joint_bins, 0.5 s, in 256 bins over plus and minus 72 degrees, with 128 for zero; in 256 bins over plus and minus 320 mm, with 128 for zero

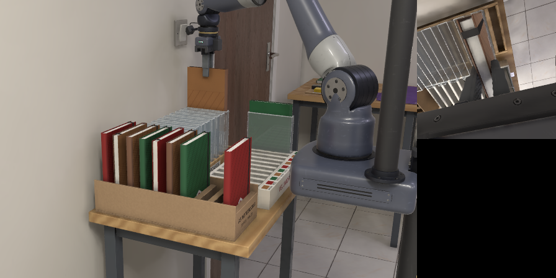R joints 25 45 55 0 80 -26, 570 -240 299, 0 0 -100, 1 -100 0, 17. Torso joints 541. Base. Camera -142 1338 564, 39 -88 -28, -91 -41 2

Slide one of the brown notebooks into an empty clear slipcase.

128 137 139 128 107 129 29 128 128 128 128
